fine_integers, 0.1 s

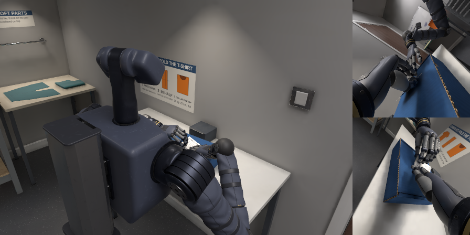R 409 -38 883, 16 10 -98, 28 95 14, 30, tips 55 104 74, 27 144 97, 4 153 102, -18 145 98, -40 122 86. L 411 88 931, 34 -62 -70, 10 77 -63, 19, tips 15 -29 125, 21 -63 126, 4 -63 125, -12 -64 122, -27 -66 109. Base. Camera -316 -515 1549, 67 59 -44, 67 -75 1
40943,-3779,88259,4447,29584,1864,2957,5550,10389,7405,2680,14350,9670,419,15341,10219,-1770,14453,9766,-4016,12248,8555,41137,8798,93093,-350,26061,-9616,1882,1481,-2950,12456,2105,-6339,12553,408,-6325,12515,-1237,-6389,12185,-2729,-6589,10913,0,0,0

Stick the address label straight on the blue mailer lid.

41055,-3871,87448,4442,29580,1871,2948,5579,10395,7360,2666,14278,9685,430,15294,10260,-1766,14429,9797,-4013,12250,8552,41129,8805,93083,-351,26062,-9615,1903,1454,-2927,12458,2054,-6360,12555,383,-6270,12596,-1235,-6407,12190,-2737,-6553,10910,22,0,-3
